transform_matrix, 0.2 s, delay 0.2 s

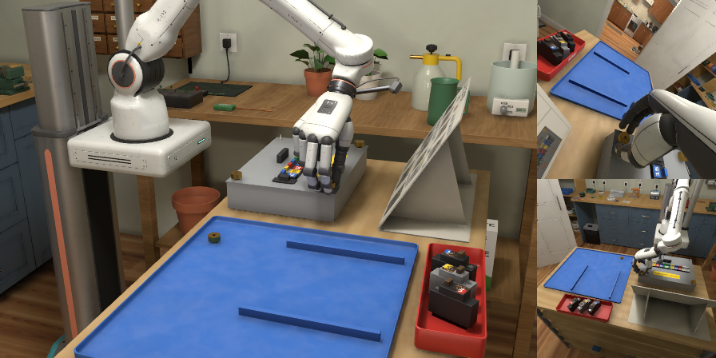R 632 -159 95, -1 0 -100, -26 -96 0, 29, tips 21 41 177, 34 91 178, 9 91 177, -14 57 94, -30 56 84. Base. Camera 950 -1406 599, -32 87 -36, 94 34 -2
matrix: 0.964 -0.264 -0.009 0.632 -0.264 -0.964 0.005 -0.159 -0.010 -0.002 -1.000 0.095; gripper: 0.029; thumb: 0.021 0.041 0.177; index: 0.034 0.091 0.178; middle: 0.009 0.091 0.177; ring: -0.014 0.057 0.094; little: -0.030 0.056 0.084
base: 0.000 0.000 0.000

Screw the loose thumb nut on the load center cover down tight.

matrix: 0.869 0.494 -0.005 0.631 0.494 -0.869 -0.006 -0.158 -0.007 0.003 -1.000 0.095; ring: -0.014 0.058 0.094
